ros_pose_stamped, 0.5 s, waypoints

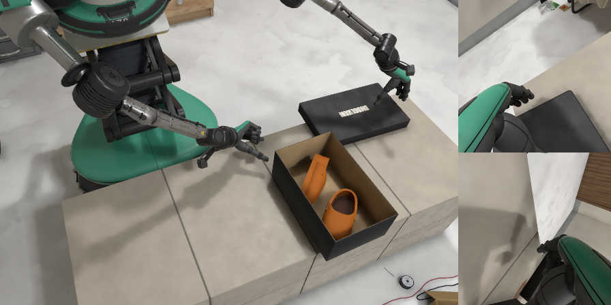R 378 317 38, 44 76 -47, -89 32 -31, 72, tips 15 -12 123, 16 106 124, 6 44 74, -10 40 66, -22 39 60. L 373 795 67, 13 -17 -98, 1 -99 17, 96, tips 15 12 123, 21 -105 124, 4 -107 125, -13 -107 122, -28 -104 102. Camera 1048 -70 985, -57 23 -78, 38 92 0
right_pose: {position: {x: 0.3780, y: 0.3172, z: 0.0381}, orientation: {x: -0.557, y: 0.653, z: 0.173, w: 0.484}}
right_gripper: {position: 0.0719}
right_thumb: {thumb_x: 0.0151, thumb_y: -0.0122, thumb_z: 0.1230}
right_index: {index_x: 0.0155, index_y: 0.1056, index_z: 0.1238}
right_middle: {middle_x: 0.0059, middle_y: 0.0437, middle_z: 0.0742}
right_ring: {ring_x: -0.0101, ring_y: 0.0400, ring_z: 0.0659}
right_little: {little_x: -0.0217, little_y: 0.0391, little_z: 0.0599}
left_pose: {position: {x: 0.3732, y: 0.7950, z: 0.0673}, orientation: {x: 0.994, y: 0.010, z: 0.067, w: 0.085}}
left_gripper: {position: 0.0960}
left_thumb: {thumb_x: 0.0153, thumb_y: 0.0122, thumb_z: 0.1229}
left_index: {index_x: 0.0207, index_y: -0.1053, index_z: 0.1239}
left_middle: {middle_x: 0.0038, middle_y: -0.1067, middle_z: 0.1254}
left_ring: {ring_x: -0.0126, ring_y: -0.1069, ring_z: 0.1220}
left_little: {little_x: -0.0279, little_y: -0.1043, little_z: 0.1023}

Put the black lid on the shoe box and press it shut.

right_pose: {position: {x: 0.3782, y: 0.3173, z: 0.0377}, orientation: {x: -0.556, y: 0.653, z: 0.173, w: 0.484}}
right_gripper: {position: 0.0711}
right_thumb: {thumb_x: 0.0149, thumb_y: -0.0120, thumb_z: 0.1231}
right_index: {index_x: 0.0157, index_y: 0.1057, index_z: 0.1242}
right_ring: {ring_x: -0.0102, ring_y: 0.0401, ring_z: 0.0658}
right_little: {little_x: -0.0210, little_y: 0.0391, little_z: 0.0607}
left_pose: {position: {x: 0.3744, y: 0.7777, z: 0.0400}, orientation: {x: 0.994, y: 0.010, z: 0.066, w: 0.084}}
left_gripper: {position: 0.0956}
left_thumb: {thumb_x: 0.0154, thumb_y: 0.0122, thumb_z: 0.1230}
left_index: {index_x: 0.0207, index_y: -0.1055, index_z: 0.1239}
left_middle: {middle_x: 0.0038, middle_y: -0.1066, middle_z: 0.1254}
left_ring: {ring_x: -0.0126, ring_y: -0.1068, ring_z: 0.1220}
left_little: {little_x: -0.0279, little_y: -0.1040, little_z: 0.1021}
